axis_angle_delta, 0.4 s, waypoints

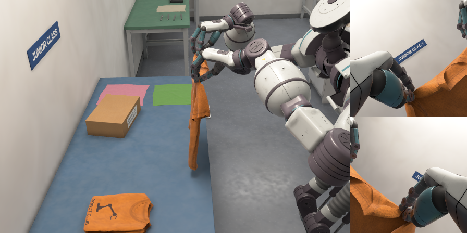R 638 -137 1294, 52 20 -83, 77 30 56, 0, tips 21 47 154, 37 59 154, 6 61 154. L 640 122 1290, 52 -20 -83, -77 31 -56, 0, tips 23 -52 153, 31 -70 154, 6 -61 154. Base. Camera 687 1425 1892, 3 -86 -51, -100 -2 -4

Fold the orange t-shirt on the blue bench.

right position: -2.8 -0.3 -0.3; rotation: -0.25 0.49 0.83 4.9; thumb: 0.4 2.7 -1.1; index: -0.9 -1.5 -0.7; middle: 0.1 -0.8 -0.4
left position: -2.9 0.3 0.0; rotation: 0.34 0.68 -0.65 4.0; gripper: 0.0; thumb: 0.2 -2.5 -1.1; index: -0.1 1.5 -0.6; middle: 0.1 0.8 -0.4
base: 0.0 0.0 0.0
